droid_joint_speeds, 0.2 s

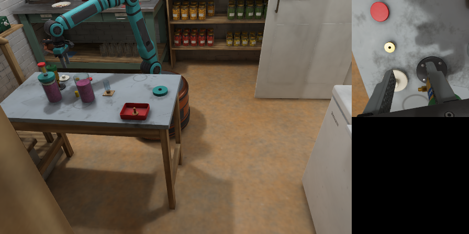R joints 39 6 94 0 79 49, 572 -415 944, 0 0 -100, 100 3 0, 45. Base. Camera 2001 437 1674, -78 -11 -62, -9 99 -6

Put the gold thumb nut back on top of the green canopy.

[0.10, -0.14, 0.53, 0.02, -0.40, -0.17, 0.60, 0.000, 0.000, 0.00]
